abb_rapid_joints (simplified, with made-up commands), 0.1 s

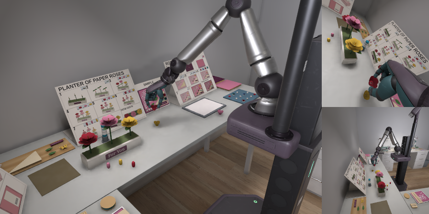R joints 2 32 27 110 25 6 -51, 514 233 145, 2 2 -100, 72 69 3, 17, tips 15 24 124, 15 68 125, 7 44 72, -10 40 64, -22 39 58. Torso joints 655. Base. Camera -281 906 645, 67 -60 -44, -68 -74 -2
MoveAbsJ [1.5,32.3,26.6,109.6,25.0,6.3,-50.9], v10, fine, tool0;
g_MoveTo 16.9;
Set_thumb [15.3,24.0,124.2];
Set_index [15.1,68.3,125.4];
Set_middle [6.5,43.5,71.5];
Set_ring [-9.6,40.2,63.5];
Set_little [-21.5,39.2,57.8];
Set_torso [654.9];
Set_base [0.0,0.0,0.0];

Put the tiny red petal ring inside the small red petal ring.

MoveAbsJ [-17.4,25.8,11.8,104.2,26.6,14.5,-41.8], v800, fine, tool0;
g_MoveTo 13.6;
Set_thumb [15.3,26.3,124.5];
Set_index [15.2,66.6,125.7];
Set_middle [6.4,43.5,71.4];
Set_ring [-9.6,40.1,63.4];
Set_little [-21.4,39.2,58.3];
Set_base [-0.2,0.1,0.0];
